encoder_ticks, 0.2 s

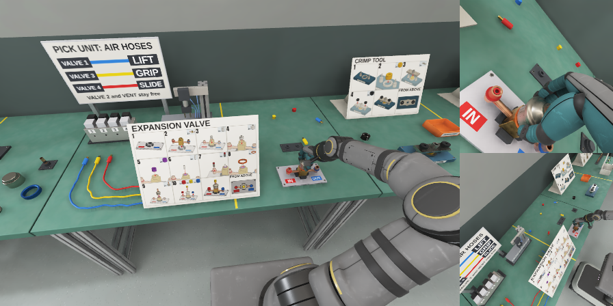R joints 83 38 62 110 -34 22 -9, 484 -189 67, -2 0 -100, 100 2 -2, 29, tips 12 17 104, 18 58 105, 3 59 105. Torso joints 502. Base. Camera 17 149 655, 69 -7 -72, -11 -99 0
2997,2476,2756,3297,1664,2301,1944,29,12,17,104,18,58,105,3,59,105,502,0,0,2048

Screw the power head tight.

2624,2272,2371,3361,1524,2209,2540,14,14,35,100,17,48,102,3,53,104,502,0,0,2048
